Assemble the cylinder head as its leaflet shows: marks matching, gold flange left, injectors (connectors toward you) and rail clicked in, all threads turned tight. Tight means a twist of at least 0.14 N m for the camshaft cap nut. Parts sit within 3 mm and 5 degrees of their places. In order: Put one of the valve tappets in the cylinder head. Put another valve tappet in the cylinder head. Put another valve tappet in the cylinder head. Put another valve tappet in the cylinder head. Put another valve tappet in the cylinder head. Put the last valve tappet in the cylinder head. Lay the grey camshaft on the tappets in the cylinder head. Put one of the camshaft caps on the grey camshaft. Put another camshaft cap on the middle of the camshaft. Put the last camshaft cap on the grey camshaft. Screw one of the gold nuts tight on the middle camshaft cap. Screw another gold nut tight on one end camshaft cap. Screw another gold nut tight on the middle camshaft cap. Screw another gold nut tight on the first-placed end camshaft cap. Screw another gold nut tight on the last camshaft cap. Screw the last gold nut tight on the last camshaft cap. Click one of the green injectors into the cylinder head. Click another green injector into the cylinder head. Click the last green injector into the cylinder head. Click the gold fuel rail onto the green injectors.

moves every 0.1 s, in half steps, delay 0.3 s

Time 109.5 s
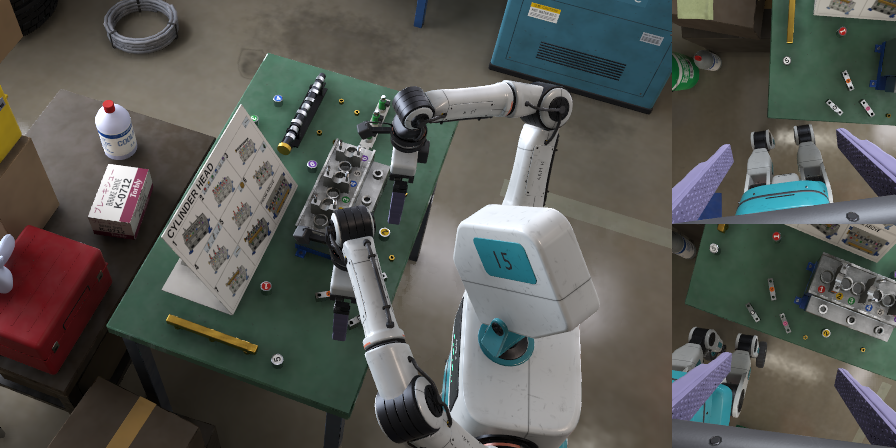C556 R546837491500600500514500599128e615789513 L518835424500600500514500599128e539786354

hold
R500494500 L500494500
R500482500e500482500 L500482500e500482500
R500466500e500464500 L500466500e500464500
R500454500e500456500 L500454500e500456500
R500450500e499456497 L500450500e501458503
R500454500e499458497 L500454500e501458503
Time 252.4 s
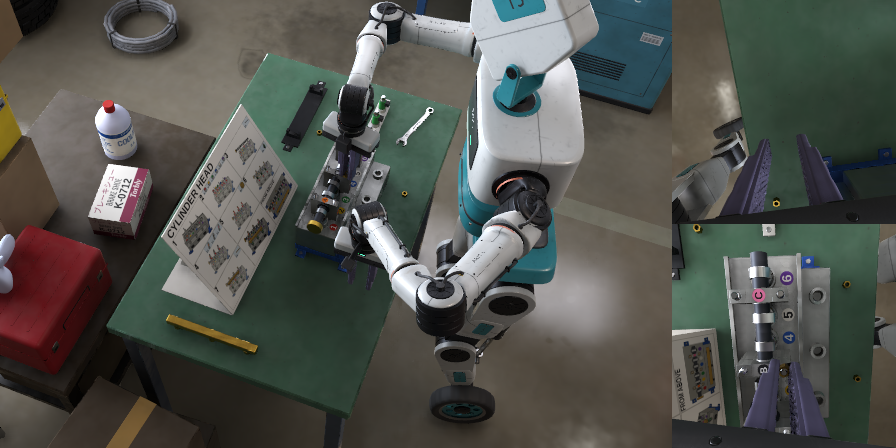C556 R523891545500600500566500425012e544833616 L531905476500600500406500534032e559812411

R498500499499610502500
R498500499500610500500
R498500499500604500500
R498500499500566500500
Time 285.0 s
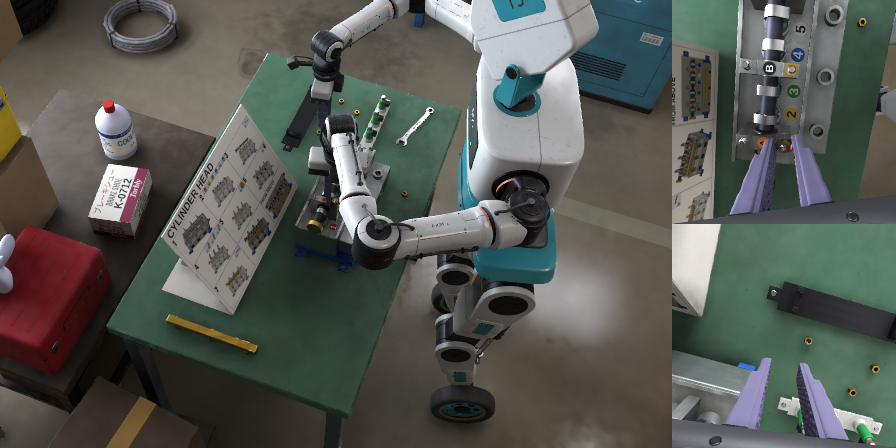C556 R508905601501600500522500598032e566835649 L515891523500600499598500522021e532820451

L500500500500384500500
L500498500500384500500
L502500501500384500500e501496498
L500500500500386500500
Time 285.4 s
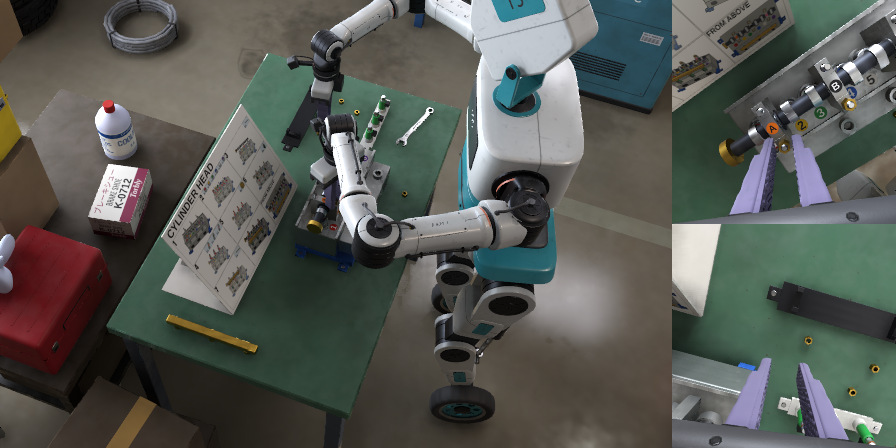C556 R508905601501600500522500598032e566835649 L515891523500600499545501589021e532819451

L500500500500386500500e501494498
L500502500500384500500
L500500500500384500500e502488501
L500500500502384501500
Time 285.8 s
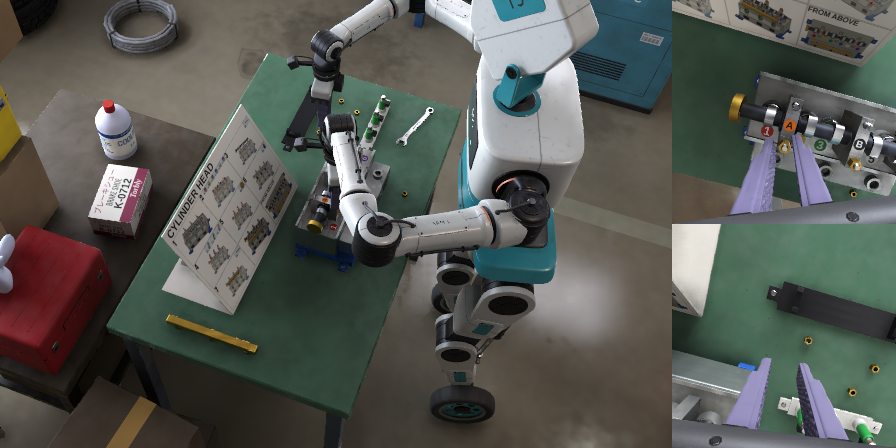C556 R508905601501600500522500598032e566835649 L515891523500600499472501596021e532818451

L499498502502392501479
L500500500500434500500
L500500500500476500500
hold
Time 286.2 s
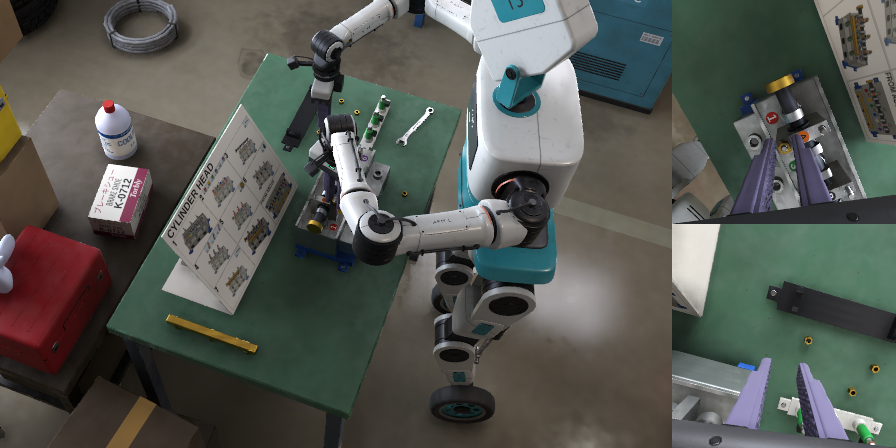C556 R508905601501600500522500598032e566835649 L515891523500600500407500536021e533817450

hold
hold
L500500500500508500500
L500500500500548500500
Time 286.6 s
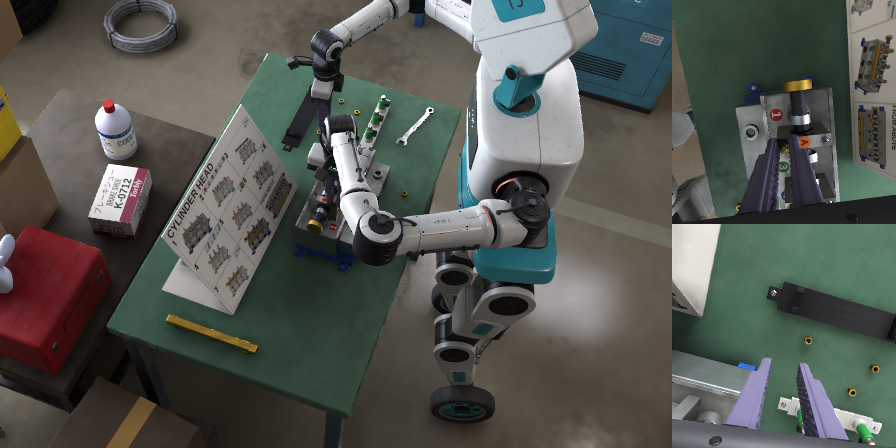C556 R508905601501600500522500598032e566835649 L515891523500600500405500532012e533817450

L500500500500590500500e499502504
L500500500500608500500
L500500500500610500500
L500500500498612499500
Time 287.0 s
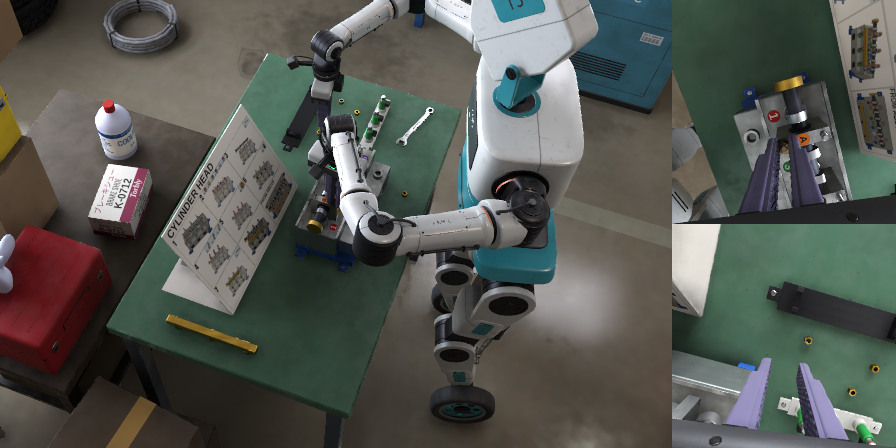C556 R508905601501600500522500598032e566835649 L515891523500600500422500562012e533817450

L500500500498612499500e499502502
L501500498500612500500
L501502498500612500500
L501502498500612500500e499502502
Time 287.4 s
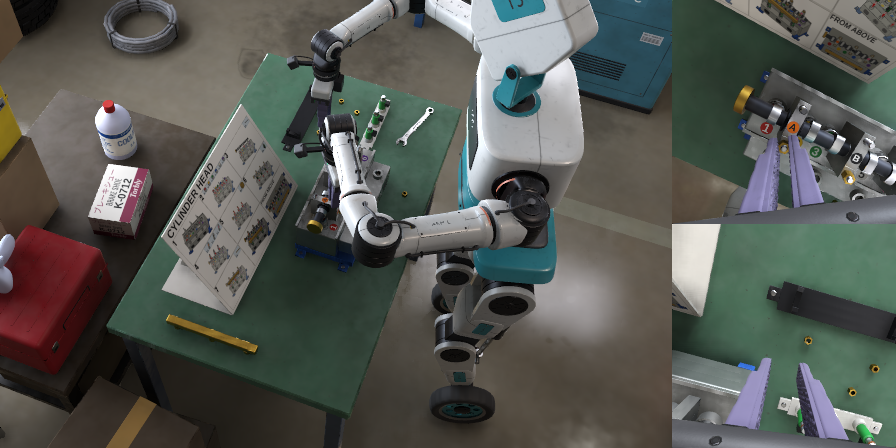C556 R508905601501600500522500598032e566835649 L515891523500600500494500600012e532819451

L501502498500612500500
L501502498500612500500
L501502498500612500500
L501502498500610500500e500500500
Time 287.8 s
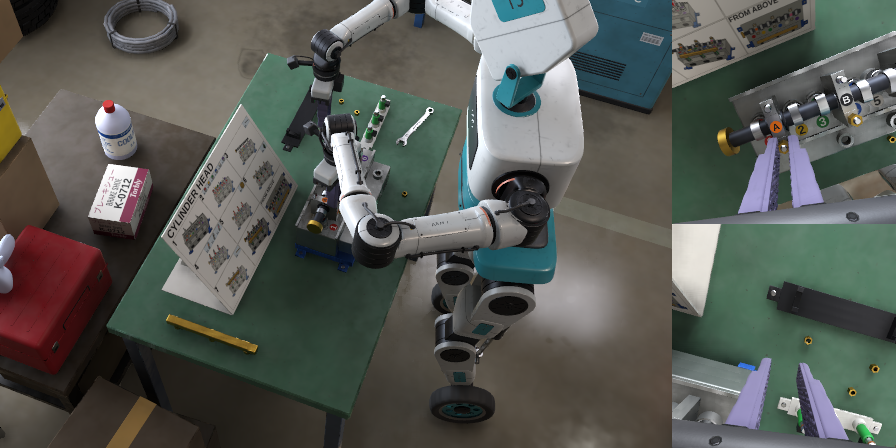C556 R508905601501600500522500598032e566835649 L515891524500600500571500570012e532820450

L501502498500610500500
L501502498500612500500
L501502498499612502500
L501502498499612502500e500500500
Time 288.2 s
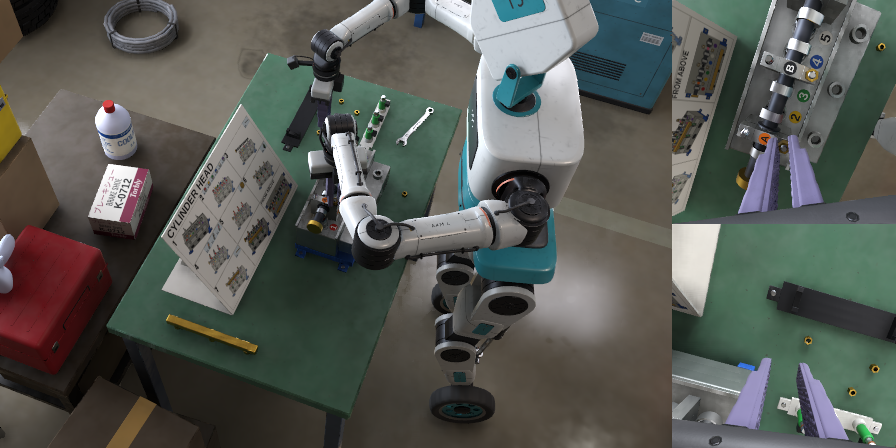C556 R508905601501600500522500598032e566835649 L515891524500600500600500494012e532821450

L501502498500612500500
L500502500500612500500
L500502500500612500500
L500502500500612500500e501496498
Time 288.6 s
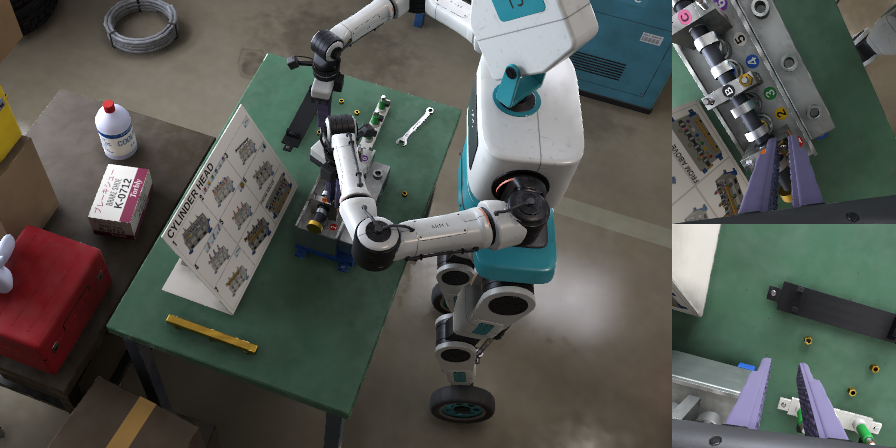C556 R508905601501600500522500598032e566835649 L515891524500600500562501421012e532822450

L500502500500604500500
L500502500500566500500
hold
hold
